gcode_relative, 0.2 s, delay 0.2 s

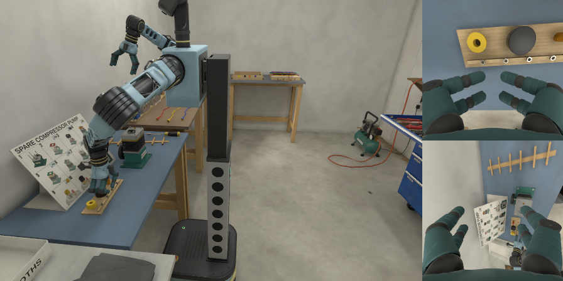R 403 -143 475, 37 11 -92, -93 1 -38, 93, tips 18 -55 131, 19 55 131, -19 55 131, -19 -55 131. L 314 346 65, 0 -1 -100, 0 -100 1, 20, tips 19 18 109, 19 -18 110, -19 -18 109, -19 18 109. Base. Camera -204 1111 667, 11 -90 -42, -99 -12 0

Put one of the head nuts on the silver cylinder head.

T1 G91 G1 X0.0 Y0.0 Z0.0 A0.0 B0.0 C0.0 S93.7
T2 G91 G1 X-0.6 Y2.2 Z-7.4 A0.2 B0.0 C0.3 S20.0
